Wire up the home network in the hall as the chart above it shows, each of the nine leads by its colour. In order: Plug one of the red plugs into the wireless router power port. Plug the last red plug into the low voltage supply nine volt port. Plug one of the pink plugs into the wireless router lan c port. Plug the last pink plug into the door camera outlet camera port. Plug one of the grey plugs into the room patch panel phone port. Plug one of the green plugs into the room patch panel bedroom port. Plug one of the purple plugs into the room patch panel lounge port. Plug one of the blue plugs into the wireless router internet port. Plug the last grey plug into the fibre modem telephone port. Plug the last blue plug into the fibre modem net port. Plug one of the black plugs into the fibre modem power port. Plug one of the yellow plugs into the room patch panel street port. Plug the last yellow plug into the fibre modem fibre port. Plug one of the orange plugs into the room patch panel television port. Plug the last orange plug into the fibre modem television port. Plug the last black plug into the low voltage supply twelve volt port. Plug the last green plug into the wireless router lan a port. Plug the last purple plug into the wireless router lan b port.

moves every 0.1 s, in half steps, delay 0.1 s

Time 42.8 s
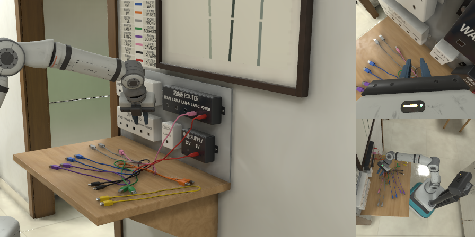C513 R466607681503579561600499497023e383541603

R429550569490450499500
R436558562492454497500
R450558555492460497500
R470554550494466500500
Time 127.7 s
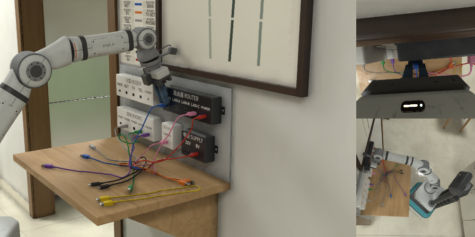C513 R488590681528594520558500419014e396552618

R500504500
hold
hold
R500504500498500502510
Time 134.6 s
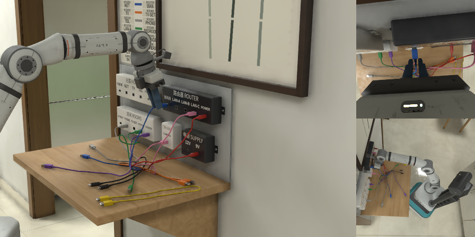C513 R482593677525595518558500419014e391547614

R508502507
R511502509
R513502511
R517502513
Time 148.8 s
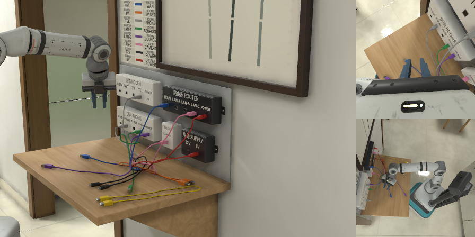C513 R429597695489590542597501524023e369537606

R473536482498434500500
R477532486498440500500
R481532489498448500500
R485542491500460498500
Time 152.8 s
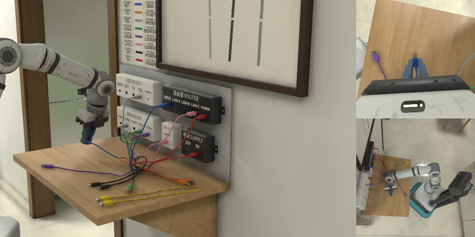C513 R418624691468591524561500580014e375541614

R508432499502540502500
R508436503504550502500
R508434503504556502500
R507428511504562502500
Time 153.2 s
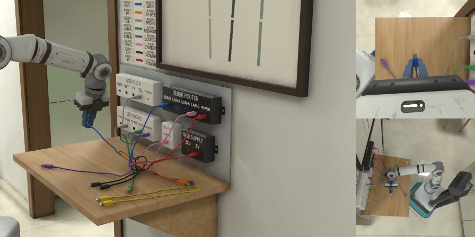C513 R420610691474591533579500561014e370538608

R510426527506568502500
R513434547506572502500
R516448565506574500500
R517466577506574500500
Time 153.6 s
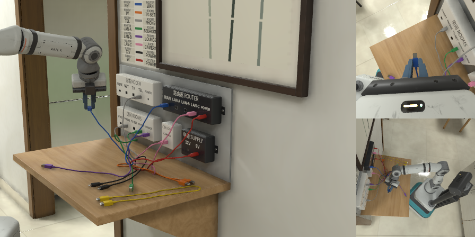C513 R422595696492589545598500518014e363535603

R516478583508574501500
R520486584508574499500
R520488582506572498500
R525492574506568498500
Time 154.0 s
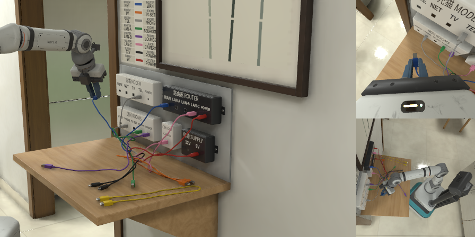C513 R426590713517587545594499466014e363537609

R530496564506562498500
R535500551504554498500
R540504537504548498500
R542506527504536498500
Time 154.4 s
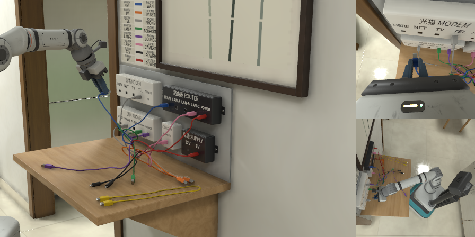C513 R432589726537586536570499429014e367542623

R540508525
R531506520500504500500
R515504511
hold
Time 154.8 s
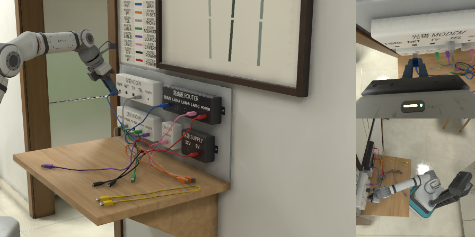C513 R440591732543585530558500419014e372547631

hold
hold
hold
hold
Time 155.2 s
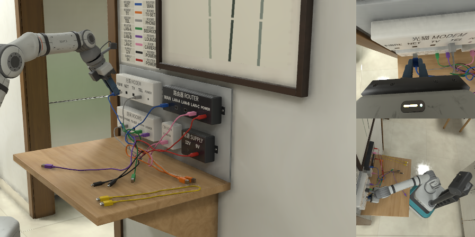C513 R440591732543585531558500419014e372548632

R502500500500502502500
R506500502498502506500
R508500505495502508500
R508500507493502508500
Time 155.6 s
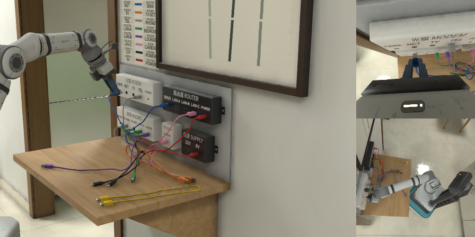C513 R441591732541587529558500418014e373548633

R508500507493502508500
R510500507495500508500
R510500505495500508500
R508500505
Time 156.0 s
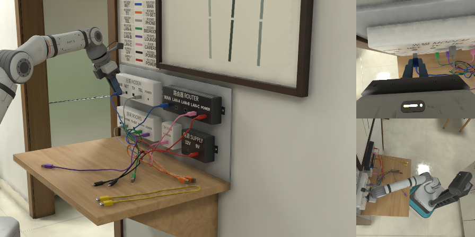C513 R443591733536590525557500418014e376553638

R508500507
R508500507
R510498507
R508500507
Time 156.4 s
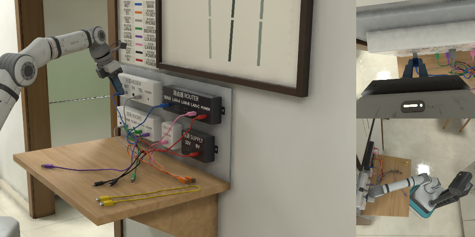C513 R445591735535591524557500418014e379555641

R510498507
R512500507
R512500507500502500500
R512500507
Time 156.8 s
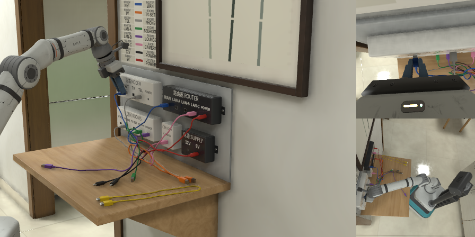C513 R446591736535591524557500418014e380558643

R514500507
R513500509
R517500509
R517500509
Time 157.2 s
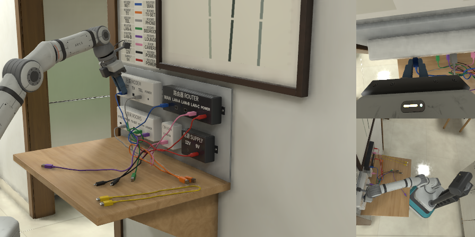C513 R447591737534591523557500418014e382560645

R517500511
R521500513
R504502502500500500500
R504502502504500496500
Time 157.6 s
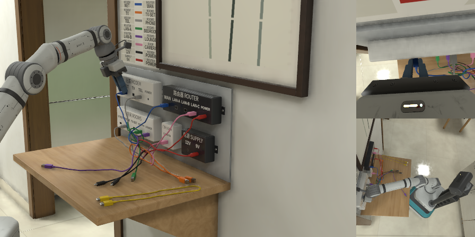C513 R447591737532592522557499418014e384563647

hold
hold
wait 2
R504500502
R502500500502502498500
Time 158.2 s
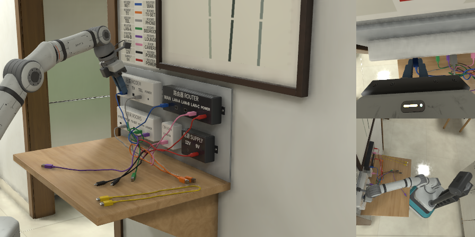C513 R447591737534591524557500418014e382560645

R500500498
hold
hold
R500500498500502500510
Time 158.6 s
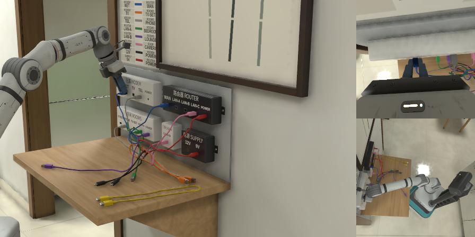C513 R447591737534591524557500418014e382559644

R500500498500502500509
hold
hold
hold
hold
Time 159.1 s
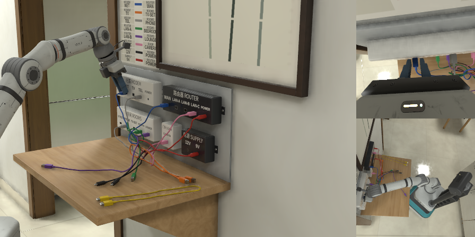C513 R447591737535591524556500417023e382559644

R485484491
R471468480
R458456469500506500500
R456460463500514500500
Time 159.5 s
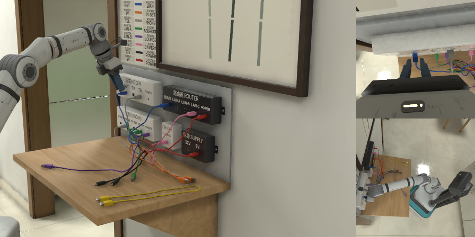C513 R443587734535591524556500417023e380557642

R467474454500528500500
R482486441500542500500
R497502432500552500500
R501510422500558500500
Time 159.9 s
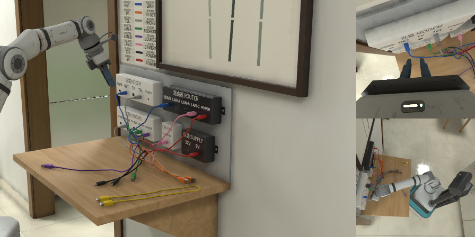C513 R438582723540591516536501407023e373549634

R508516410498564500500
R512520407498570500500
R513524405500574500500
R511524403500574500500
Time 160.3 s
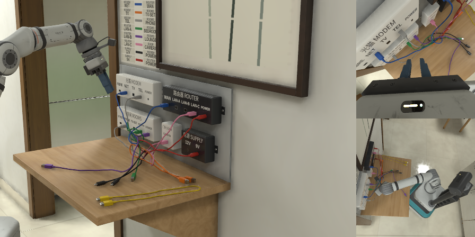C513 R440586705543590495489500401023e370545627

R509524402500574500500
R509524404498574500500
R509524404498574500500
R507524404498574500500
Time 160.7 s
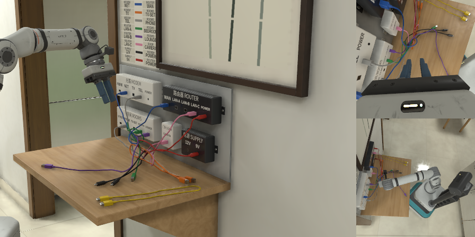C513 R441591685535590474440500420023e371543622

R505522404500574500500
R504522406500574500500
R504522406500572500500
R504522408498572500500
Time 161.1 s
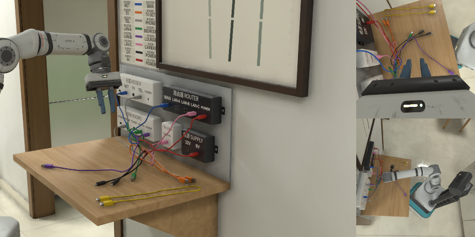C513 R443596665517590460408500462023e373542618

R504518410498572500500
R506518416500572500500
R507520422500568500500
R509524432498562500500
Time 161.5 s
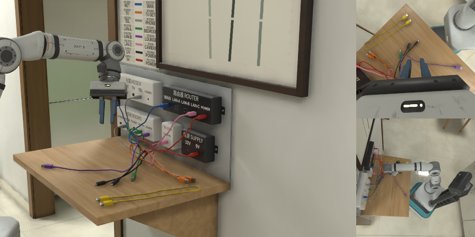C513 R444600647495590456401500512023e376541612

R510528447498554500500
R513532457500548500500
R517550463500534500500
R520570465500520500500
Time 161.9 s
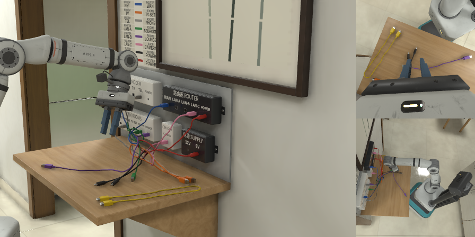C513 R446606636479590461413500549023e381541608

R524578470500508500500
R528572474
R527560480
R521546487
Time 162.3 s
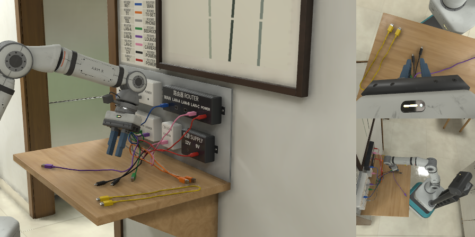C513 R451622630476589462416500554023e387544608

R511524493
hold
hold
hold
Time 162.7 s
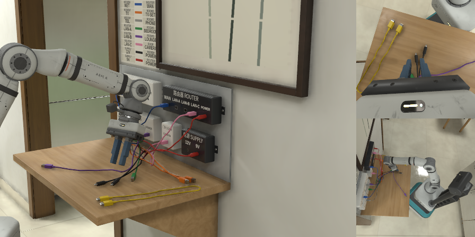C513 R453626628476589462415500553023e390545608

R498520500
R494538498
R494550496500498500500
R494548496
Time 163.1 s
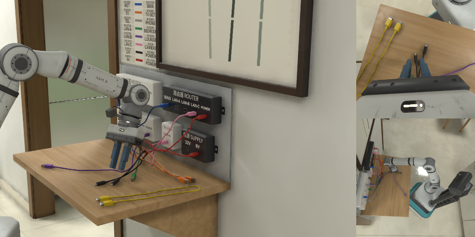C513 R453631628476589462415500553023e390545608

R496540496
R496530496
hold
R498504498
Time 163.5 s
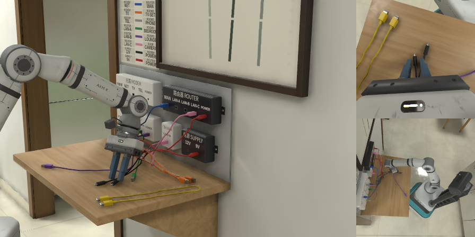C513 R452639627477589462415500553023e392546609

R500500500
hold
hold
hold
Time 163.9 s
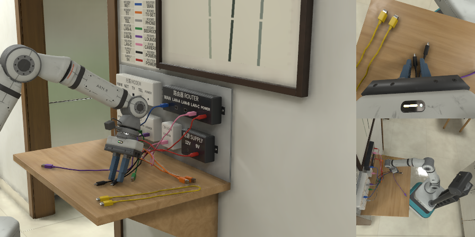C513 R452639627477589462415500553023e392546609

R498502498
R498504496
R496506494
R496506494
hold
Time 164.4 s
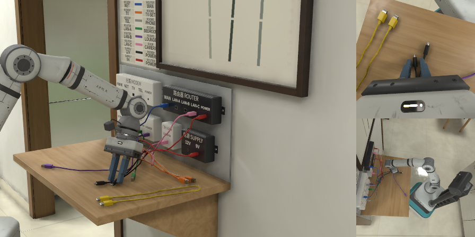C513 R451640627477590462415500553023e392546609

hold
hold
R498504498500498500477
hold
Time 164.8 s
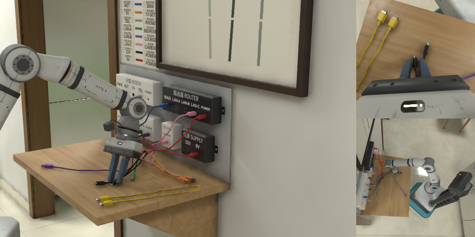C513 R451640626477590462415500553023e391546609

hold
hold
hold
hold
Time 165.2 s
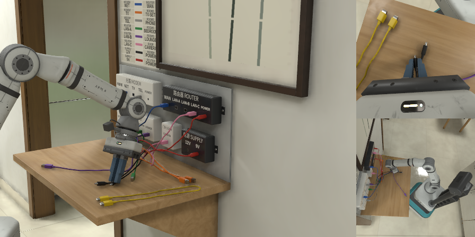C513 R451640626477590462415500552010e391546609

R500492500
R498472500
R490448505
R479428513
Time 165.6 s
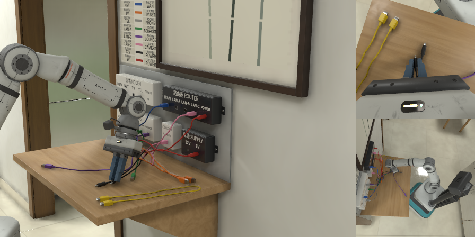C513 R451638626477590462415500552010e390545608

R471414518
R464404522
R466412522500494502500
R477436514498478502500
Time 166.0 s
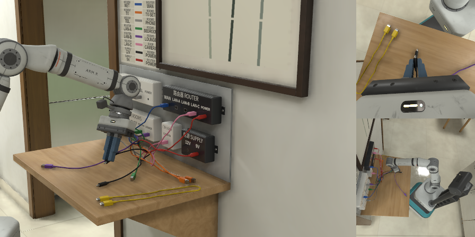C513 R446621630478590462414500552010e382541606

R489452507498464502500
R494454504498454502500
R496448504498446500500
R500444504496440500500
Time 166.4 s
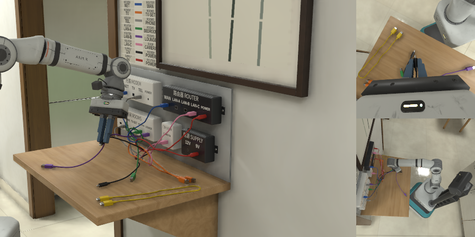C513 R442609632486589457405500531010e375539605

R505442512496436500500
R510444529496432500500
R511454545496430500500
R512468559496428500500
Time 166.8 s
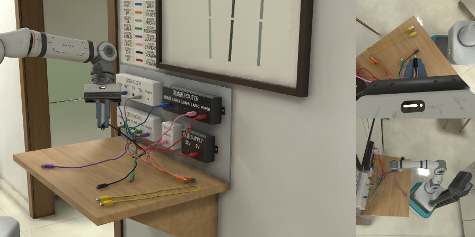C513 R443597635507588453401500486010e368536603

R513480567496428498500
R513486573498428498500
R511490573498428498500
R511492575498428498500
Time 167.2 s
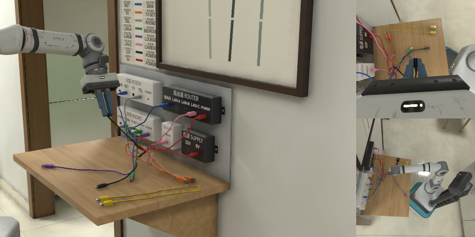C513 R446592648530587461421500439010e364536604

R511492575498430498500
R511494577500430498500
R509494577500428498500
R509494577500428496500
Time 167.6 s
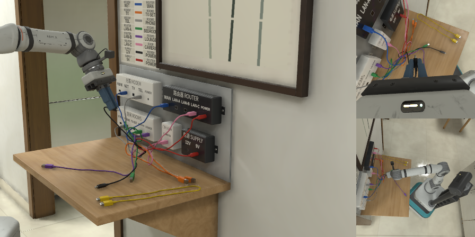C513 R448591664547586480461499408010e362535604

R509494577500430496500
R509494577500430496500
R511494571500434498500
R512496563500440498500
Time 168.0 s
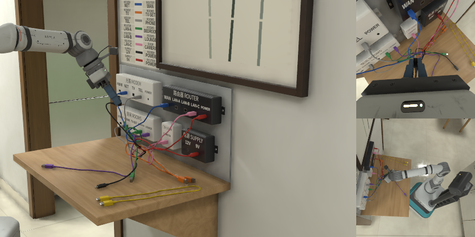C513 R450590680553585506511500401010e361535604

R516500555502446498500
R519500547502450496500
R529504542502462498500
R541508541500478500500
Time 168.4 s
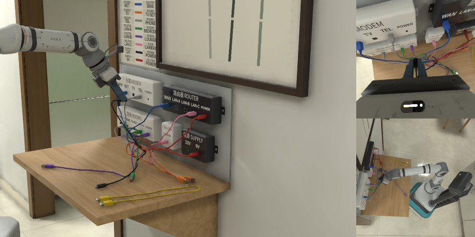C513 R453589692547584527549500413010e364536606

R550512538500490500500
R544512531
R529506522
R513502509
